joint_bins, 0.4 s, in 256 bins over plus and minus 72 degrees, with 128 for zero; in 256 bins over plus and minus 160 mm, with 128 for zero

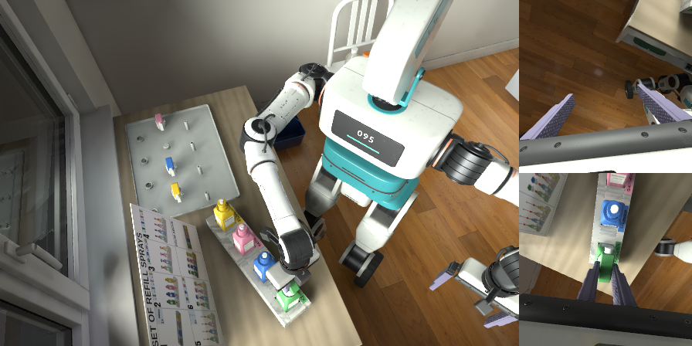R joints 100 -4 -98 56 -77 88 -18, 523 49 216, 0 0 -100, -98 21 0, 23. L joints 121 94 -103 126 -80 106 -147, 300 410 253, 0 0 -100, 0 -100 0, 128. Torso joints 345. Base. Camera 779 185 1168, -42 -37 -83, -64 76 -2

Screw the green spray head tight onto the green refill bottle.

128 128 128 128 128 128 138 0 128 128 128 128 128 128 128 255 128 128 128 128
